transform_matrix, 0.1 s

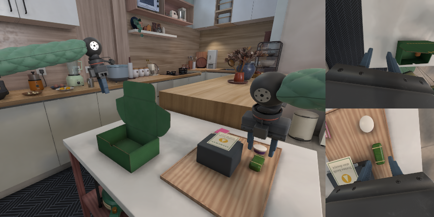R 810 -276 87, 24 -10 -97, -40 -92 0, 47. L 907 408 214, 6 -16 -99, -51 -85 11, 40. Base. Camera 305 -138 364, 89 34 -31, 36 -93 -1
right matrix: 0.883 -0.403 0.239 0.810 -0.389 -0.915 -0.104 -0.276 0.261 -0.001 -0.965 0.087; gripper: 0.047
left matrix: 0.858 -0.510 0.058 0.907 -0.496 -0.853 -0.160 0.408 0.131 0.109 -0.985 0.214; gripper: 0.040
base: 0.000 0.000 0.000

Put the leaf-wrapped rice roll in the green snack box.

right matrix: 0.883 -0.403 0.239 0.811 -0.389 -0.915 -0.104 -0.276 0.261 -0.001 -0.965 0.082
left matrix: 0.858 -0.510 0.058 0.908 -0.496 -0.853 -0.160 0.408 0.131 0.109 -0.985 0.214
